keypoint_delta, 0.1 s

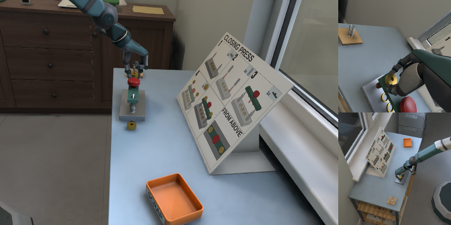R -81 406 925, 0 100 0, 87 0 49, 14, tips 9 24 124, 21 62 126, 7 45 74. Camera 502, 5 51 86, 99 -10 0

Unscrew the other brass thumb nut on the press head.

R500500500512500506488500492t498516499i502486496m500500500
